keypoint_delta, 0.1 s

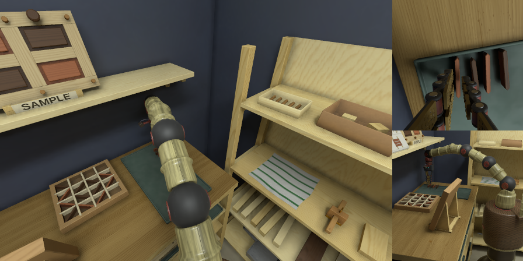R -230 714 849, 0 100 -1, 55 -1 -84, 13. Base. Camera 774, 0 59 81, 100 0 0

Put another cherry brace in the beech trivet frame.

R500500499499500501499501501 B500500500
